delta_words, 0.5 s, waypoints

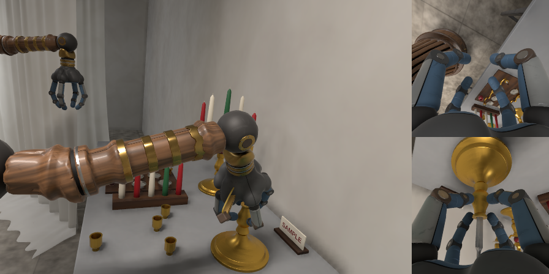R 142 338 605, 25 85 47, -38 -36 85, 46, tips 0 -31 178, 31 0 178, 0 34 178, -34 0 179. L -630 209 1194, 0 100 0, -5 0 100, 59, tips 0 40 179, 39 0 179, 0 -39 179, -39 0 179. Camera 468, 3 24 97, 99 -11 0

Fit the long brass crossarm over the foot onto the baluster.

R left 33 up 47 near 41 tipaway 0 open 17t500490500i510500501m500507501r493500500 L right 0 tipaway 0 close 1t500501500i500500500m500500500r500500500
